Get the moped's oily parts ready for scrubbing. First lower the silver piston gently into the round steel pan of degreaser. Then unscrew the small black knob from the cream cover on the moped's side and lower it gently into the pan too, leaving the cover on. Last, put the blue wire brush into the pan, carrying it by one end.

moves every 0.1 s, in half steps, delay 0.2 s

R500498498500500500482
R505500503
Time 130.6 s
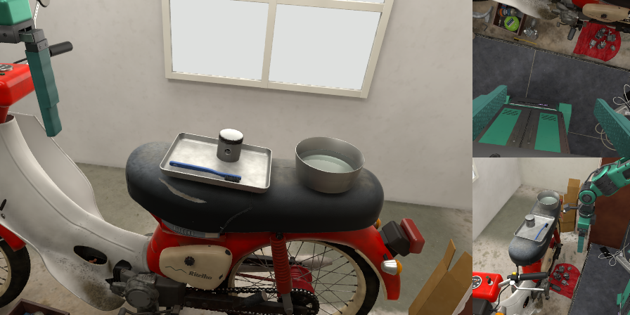C531 R420561360500600500600500496128e414422278

R510504512
R523508526502500502500
R534514543504500501500
R547522559506500501500
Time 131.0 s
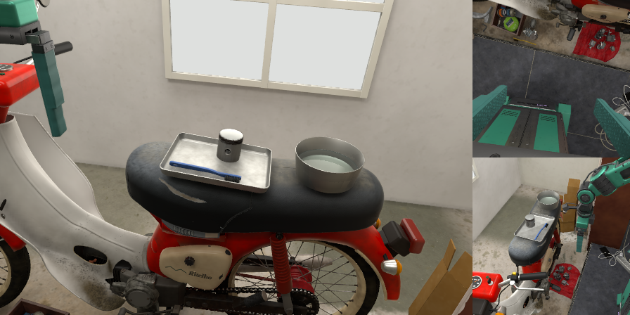C531 R422562362500600500600500496119e415422280

R555526571506500501500
R563526578506500501500
R565528582506500501500
R565528580508500501500
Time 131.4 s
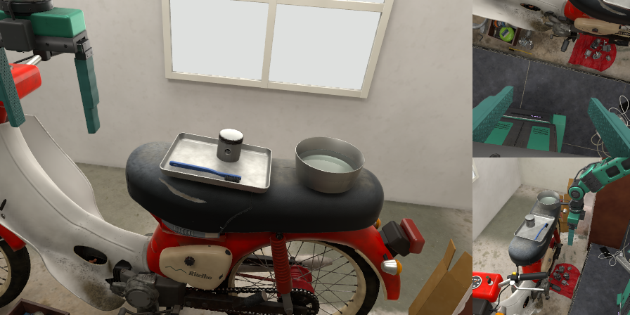C531 R432568376499600503600501496110e418426292

R565530582508500501500
R563528580508502501500
R563528582508502501500
R565526582508500501500
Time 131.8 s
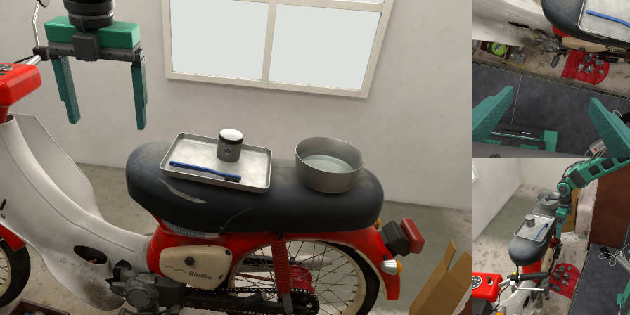C531 R446574394498600508600502496110e425434308

R563528580507500503500
R563530582507500503500
R563528578508500501500
R563528580508500501500
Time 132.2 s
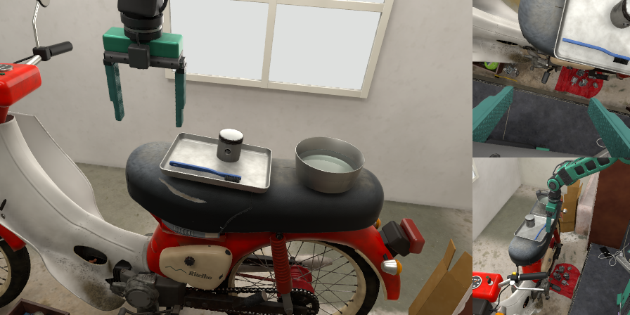C531 R461581412496599512600504496110e434444323

R563526580508500501500
R565528582508500501500
R565528582508500501500
R565528582508502501500
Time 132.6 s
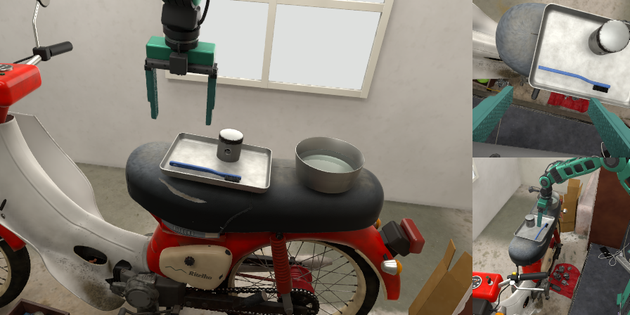C531 R474587430495599516600505496110e443458334

R561528581508500501500
R558526573508500501500
R549520560
R536512544506500501500
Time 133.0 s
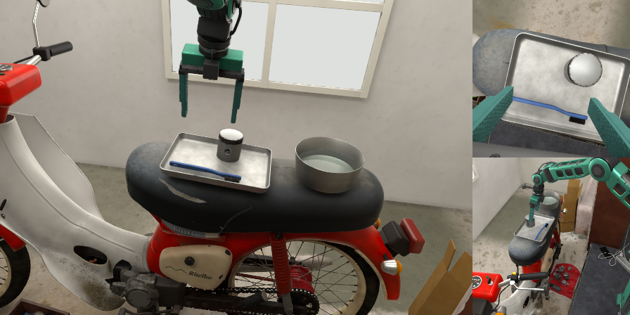C531 R488594448495598521600506497110e454476344

R521508529
R513504514
R501500504
hold
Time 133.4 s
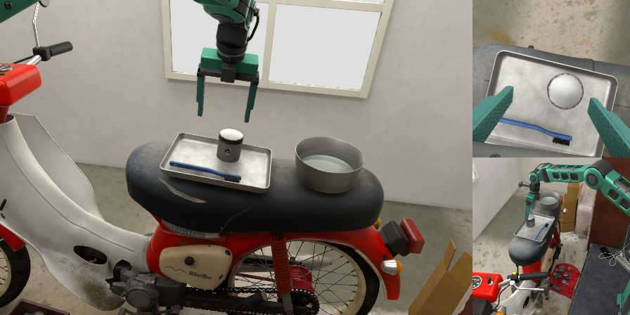C531 R496597457494597523600507497110e461491349

hold
hold
hold
hold
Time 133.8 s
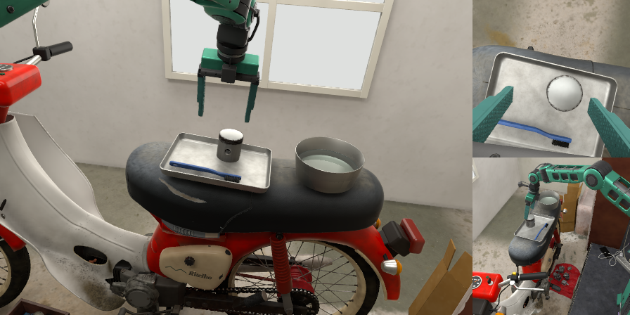C531 R496598457494597523600507497110e462492350

R497494496
hold
hold
hold
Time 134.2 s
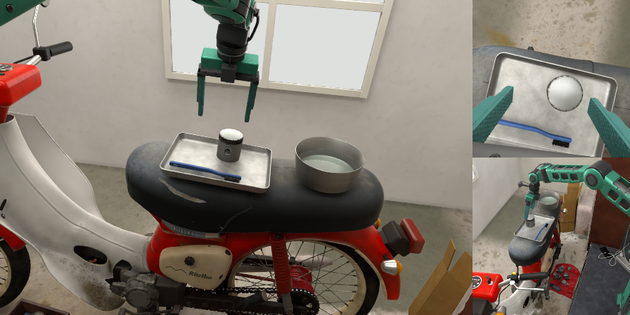C531 R496597457494597524600507497110e461492349

R503504495500500500484
R511512494
R521526494
R526538495498500500500
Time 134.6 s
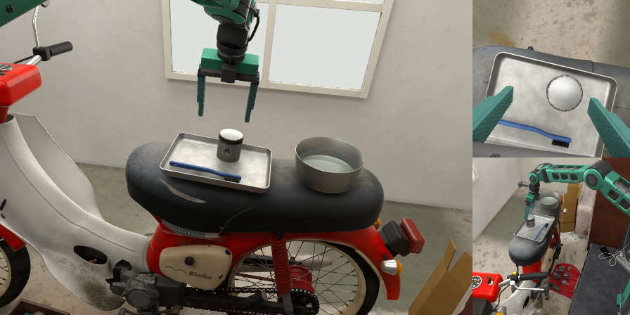C531 R496598457494597523600507497110e462492349

R520550498
R508550501
R500544502
R498532502
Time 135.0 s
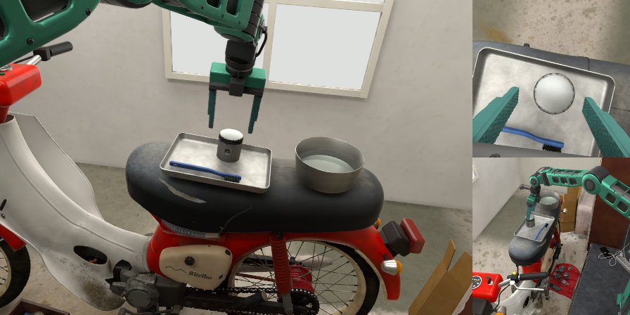C531 R501607457494597522600507497094e465501351

R496524503
R496516501
R498508498
hold
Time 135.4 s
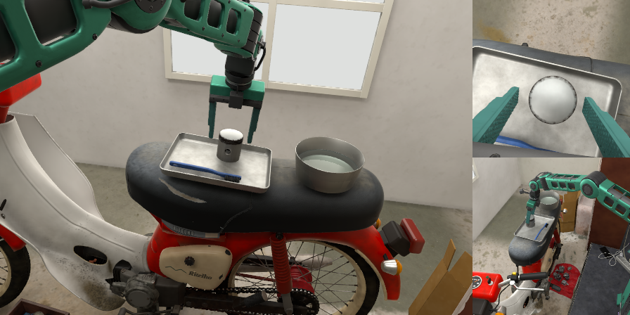C531 R501614459494597522600507497094e465507353

hold
R499498496500500500460
R499498496500500500460
R497498494500500500460
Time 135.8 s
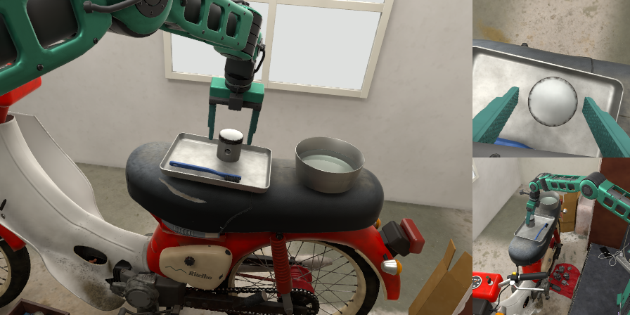C531 R501615459494597522600507497094e465509353

R497496494
R497496496500500500460
R497496496500500500460
R499496496502500500490
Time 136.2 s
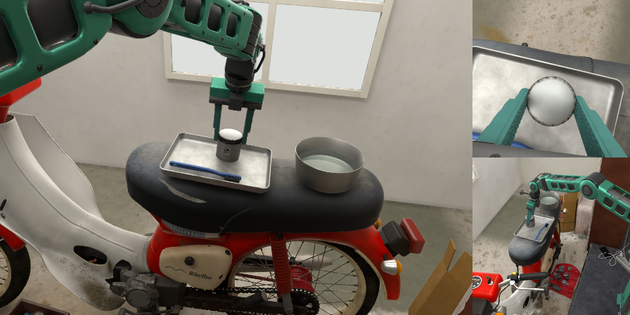C531 R501615459494597522600507496065e465509353

R499496494502500500490
R499496494500500500490
hold
hold
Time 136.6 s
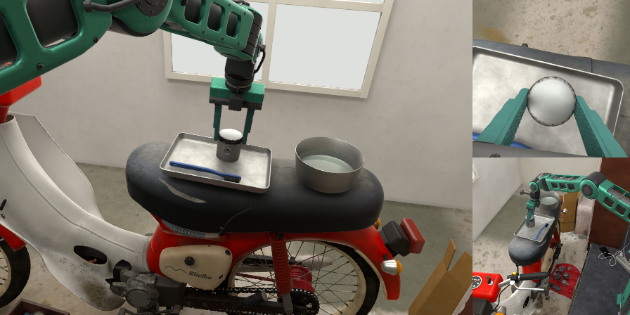C531 R501615459494597523600507496065e466508353

R497496496
hold
hold
hold
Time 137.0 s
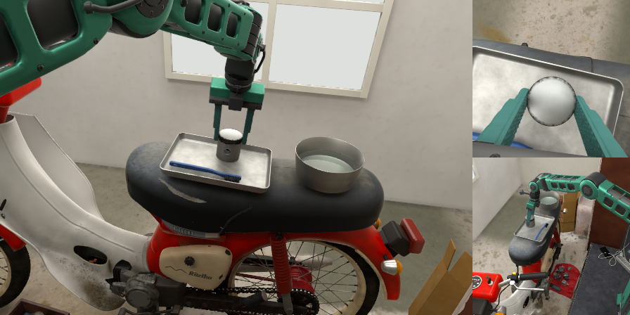C531 R501615459494597522600507496065e466509353

R499486496
R499474496
R499450496
R497430494
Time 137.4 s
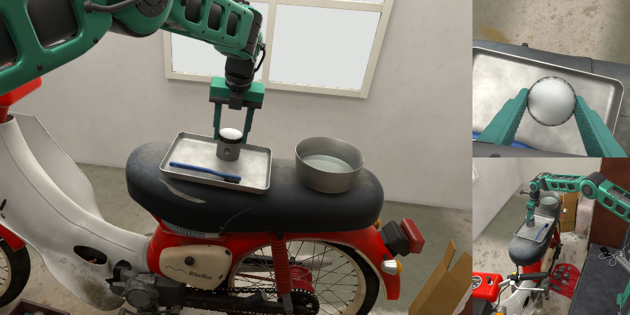C531 R501614459494597522600507496065e466509353

R497408494
R501398494
R518400489
R539416479502502498500
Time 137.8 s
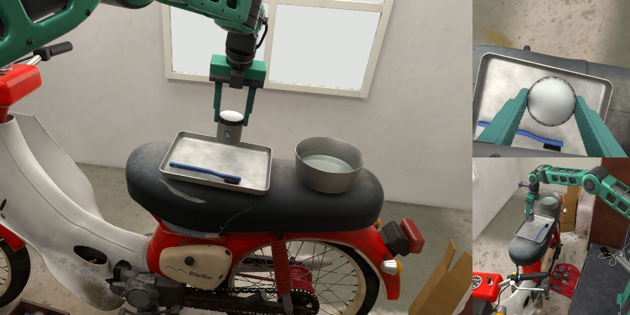C531 R501599459494597522600507496065e465501351

R563444468502504498500
R582470461502506498500
R596492455502506498500
R594494455501506496500
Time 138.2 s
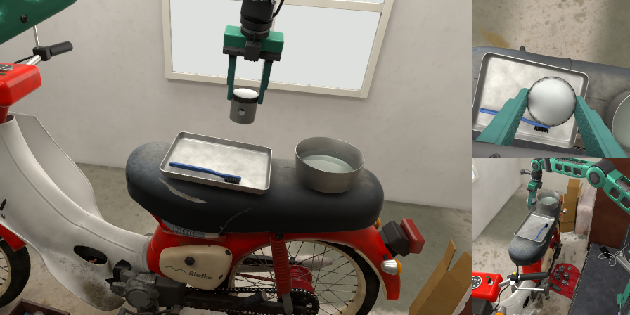C531 R511584455496597523600506494065e468494347

R592498457501506496500
R594498455501506496500
R591498453501506496500
R587498454501506496500
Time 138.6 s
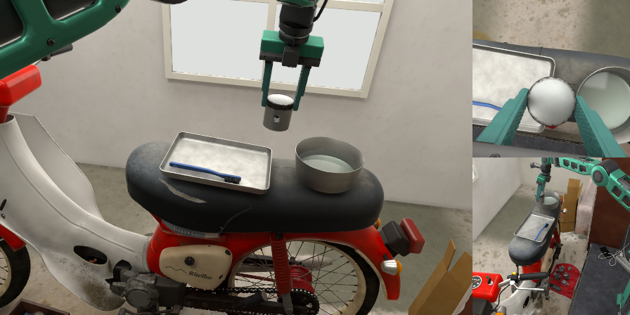C531 R532584446499597524599504490065e477497342

R570502461499504496500
R553504468500504498500e518594511
R539508471e505574515
R522502474
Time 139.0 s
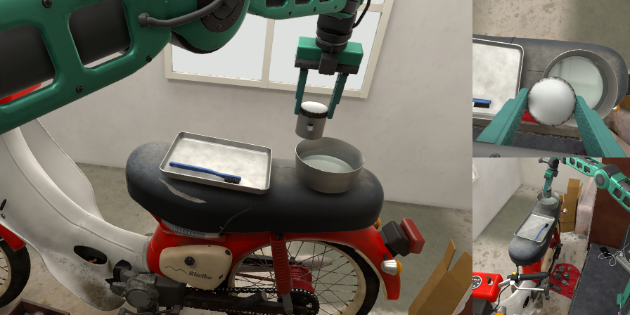C531 R551584438502597524599501486065e486507338

R503502481500502498500
hold
hold
hold
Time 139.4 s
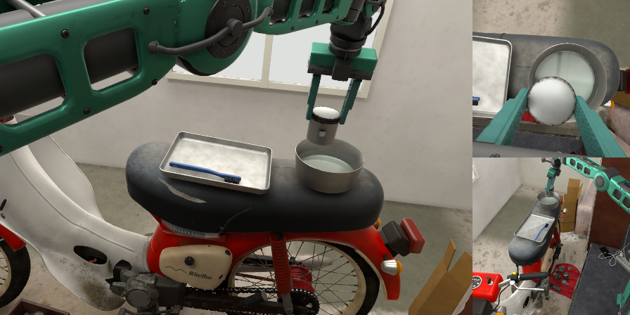C531 R556585436502597524599501485065e488512338

R500504488502502500500
R506516487504504497500
R515532483508508497500
R521540482509512496500
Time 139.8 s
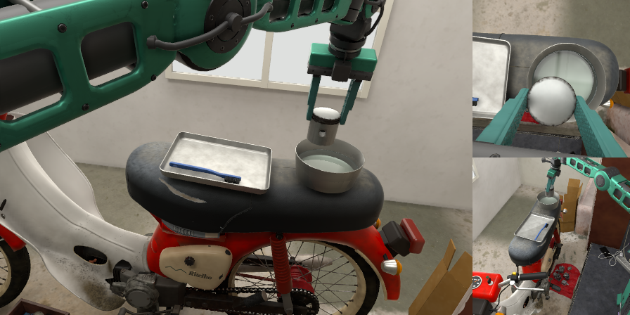C531 R557587436503597524599501484065e488511338

R523548484508512497500
R520544486506510497500
R514536487504508497500
R508526488
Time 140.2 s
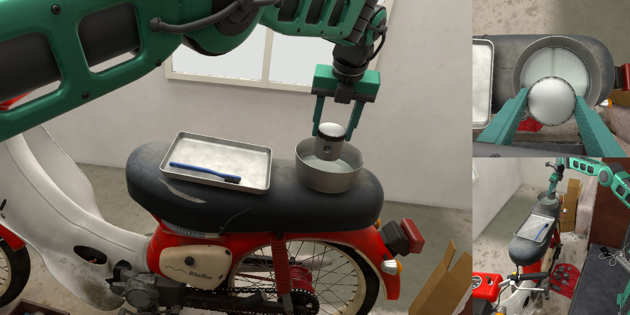C531 R561595434507596528597500477065e490506334

R503522491502502500500
R501522494502502500500
R499520494
R497522494
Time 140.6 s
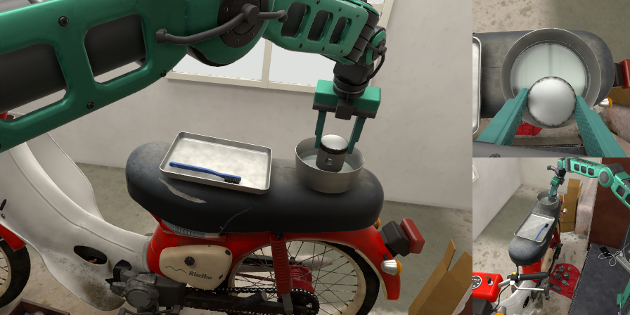C531 R564603432509595530596499473065e492508333

R497522494
R497522494
R497522494
R497520494
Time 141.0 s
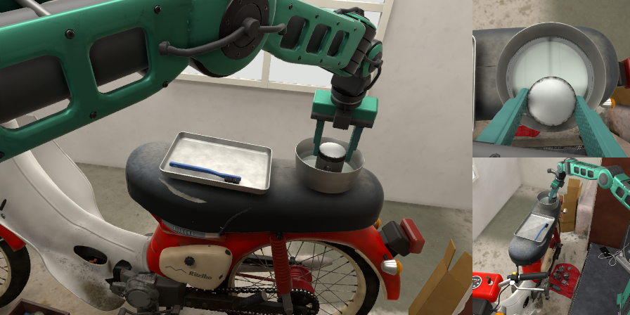C531 R564609432509595530596499473065e492511334

R499518494
R499514494
R497512496
R497508496500500500513
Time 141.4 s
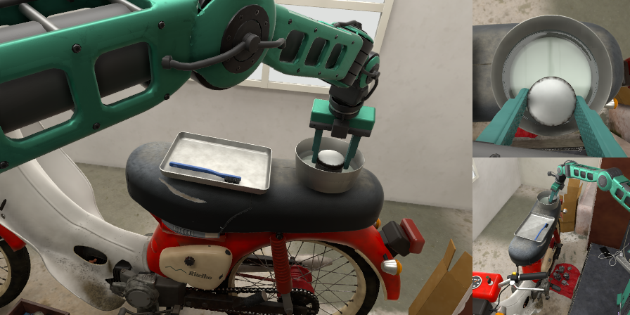C531 R564614432509595530596499473065e493514334

R497506494
hold
hold
hold
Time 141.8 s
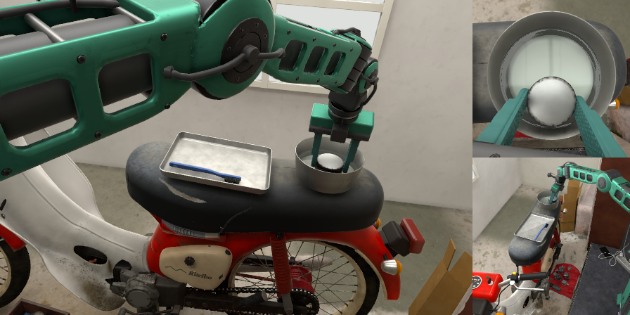C531 R564616432509595530596499473067e493517335

hold
hold
hold
hold
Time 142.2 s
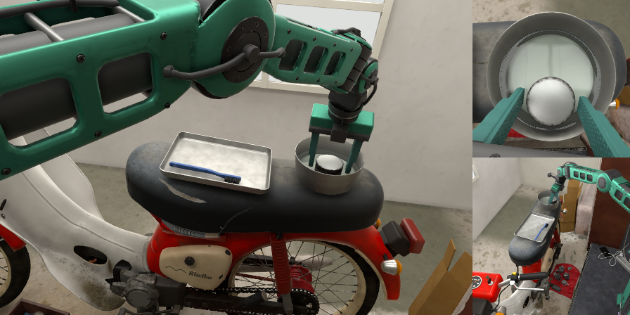C531 R564616432509595530596499473078e493517335

R497486494
R497472494502500498500
R499448496503504495500
R497428496505508495467
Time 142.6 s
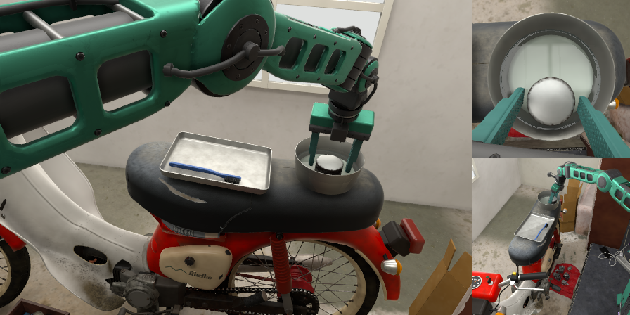C531 R564615432509595530596499473078e493516335

R488412490507516495500
R474408480507526493500
R446436469507532495500
R418466460508536497500
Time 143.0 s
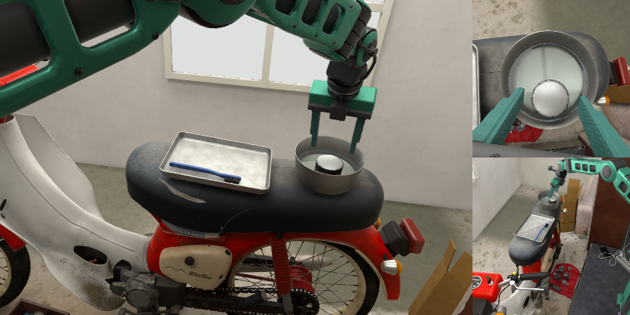C531 R562599431516593533593496464073e490500332

R406488452510540498500e455424486
R396496450514546498500e457436487
R401500446520550498500
R392498450526552497500
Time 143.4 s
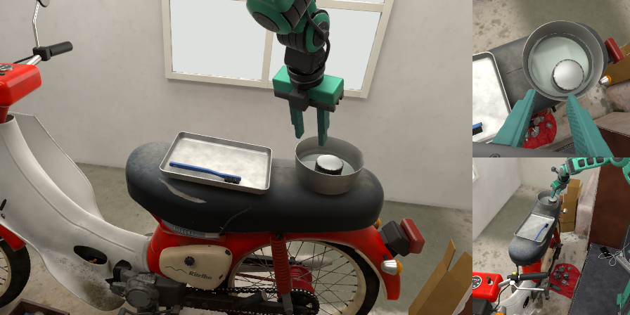C531 R545593423529590534579498439045e480473325

R397500447530554499500
R394502454537552502500
R398512453541548505500
R397526457546544508500
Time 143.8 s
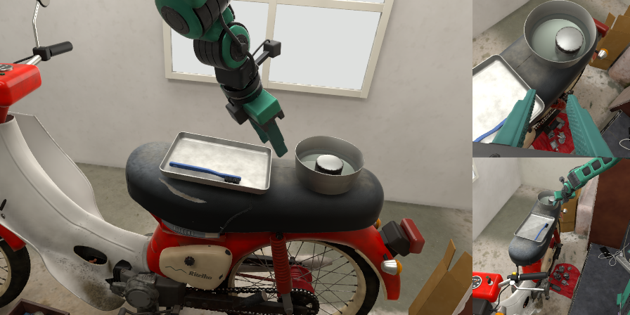C531 R523593412544582538550513414045e470459319

R408550464549542514500
R420568476552536517500
R434588483554532521500e520612590
R452596494555528523500e529640594
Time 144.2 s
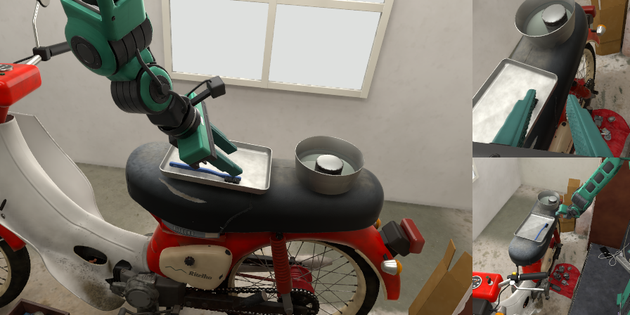C531 R502601404552570549519547414045e464458323

R466606502555522525500e536662589
R473606507556518527500e544678574
R479602506555514525500e546686555
R478600504555510525500e542694539
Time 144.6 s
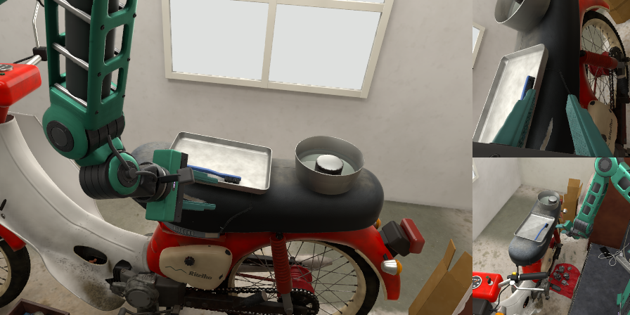C531 R492623403552556565493578438045e470482339

R480598504551508525500e518680531
R480604504547508526500
R478608504544504529500
R476608504538496532500
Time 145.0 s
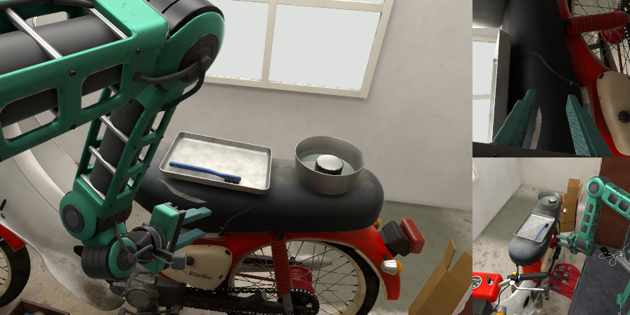C531 R487646405548538579472592473045e480520346

R472610505531490535500
R472610505521484537500
R474600505515480538500
R476584504509478539500
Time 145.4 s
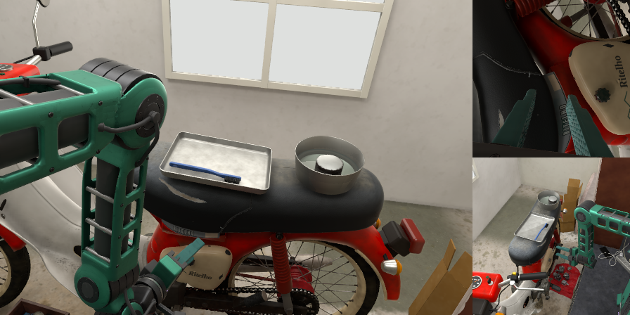C531 R482670406537527589450587495045e461547358

R482564501503480538500
R486540500500482535500
R492520499498488525500
R498506498500496510500
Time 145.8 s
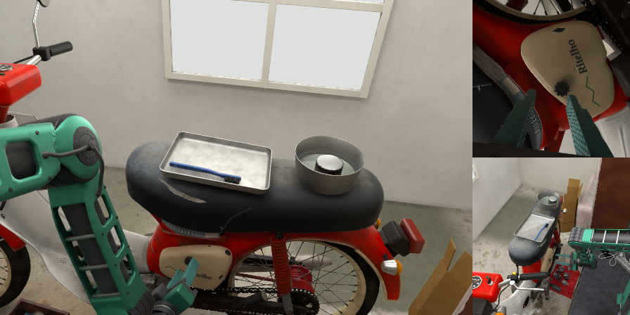C531 R477686407516528595431572491045e433570361

R500500498500500502500
hold
hold
hold
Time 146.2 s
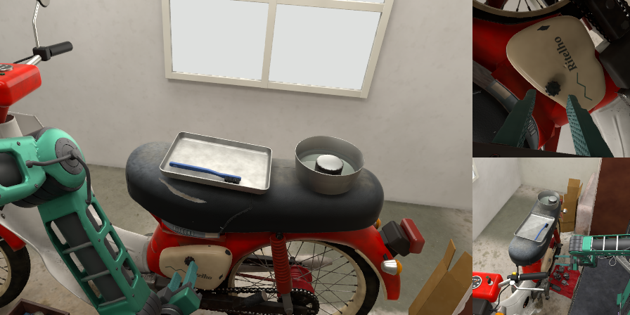C531 R476689407507529595424564486045e426577360

hold
R504498499
hold
hold
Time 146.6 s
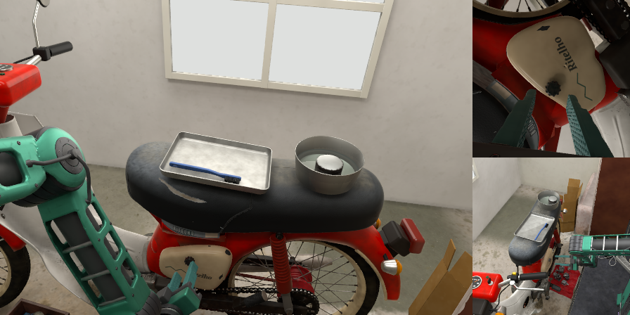C531 R476689407508530595424564486045e427577360

hold
R500498502501502508496
R499500506505504517500
R499504508507506525500
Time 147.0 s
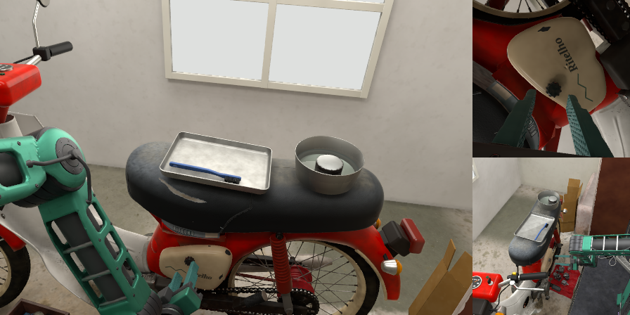C531 R476689407508529595424563487045e427577360

R500504510507506529500e518528485
R500504512508506531500
R498504513508506535500
R498504513510508535500
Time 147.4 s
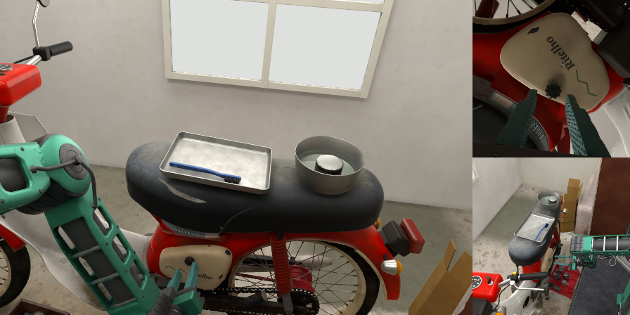C531 R476690410507526596413549493041e428579359

R502502512510508533500e535528480
R502504510508506533500e537532477
R500506510508506533500e538532475
R500504512510506533500e542530474
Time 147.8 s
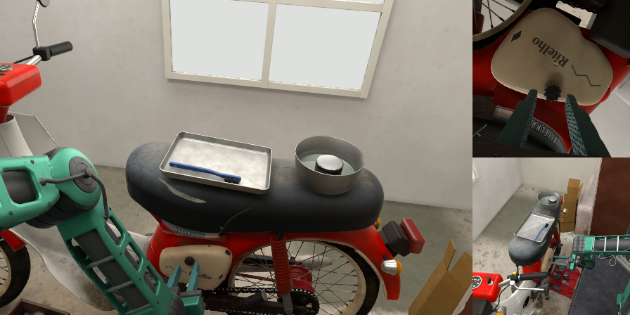C531 R476691413507521598403525501041e433583356

R500504514510506531500e546530472
R501502518510504525500e549532467
R501500518511502518500e547536465
R501502516513502514500e542534464
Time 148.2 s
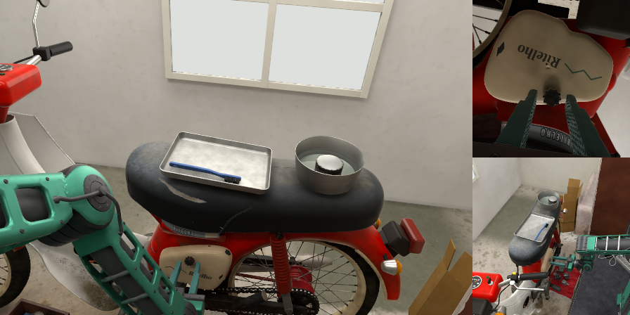C531 R477693416507516598400501507041e439588352

R500500514510500508500e535530469
R499498506505500503500e524520477
hold
hold
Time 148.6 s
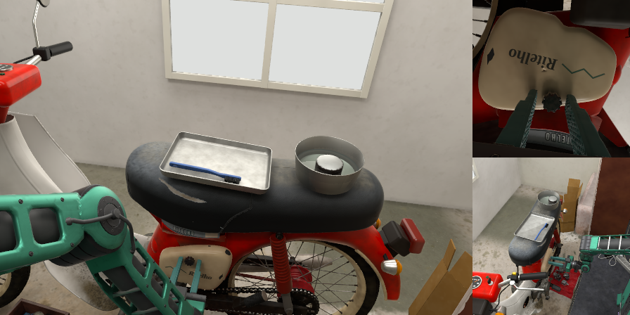C531 R477694420507509599401492508041e445594347

R498496498500498500460
R498496498500500500460
R500498498500500500460
R499498496500500500470
